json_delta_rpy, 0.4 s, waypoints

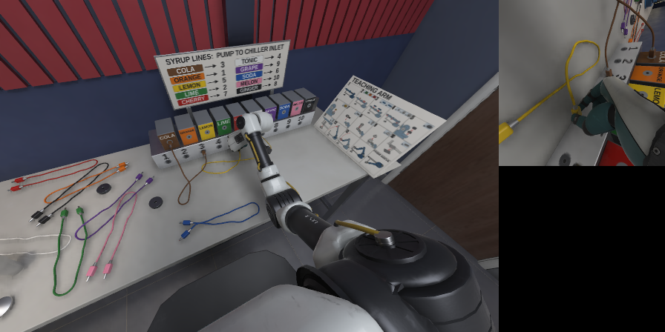R 627 -241 46, 56 -22 -80, 3 97 -25, 1, tips 19 36 124, 16 59 125, 7 45 62, -10 43 56, -22 42 51. Base. Head -25 48. Camera 80 -36 600, 58 -28 -76, -42 -91 1

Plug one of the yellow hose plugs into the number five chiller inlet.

{"arm": {"position": {"x": 4.8, "y": 1.1, "z": -5.7}, "rotation": {"roll": -0.4, "pitch": -2.0, "yaw": 3.0}, "grip": 0.00, "thumb": {"thumb_x": -3.0, "thumb_y": 19.0, "thumb_z": -7.0}, "index": {"index_x": 3.0, "index_y": -20.0, "index_z": -8.0}, "middle": {"middle_x": 0.0, "middle_y": 0.0, "middle_z": -1.0}, "ring": {"ring_x": -0.1, "ring_y": 0.3, "ring_z": -0.1}, "little": {"little_x": 0.6, "little_y": -0.5, "little_z": 0.3}}}
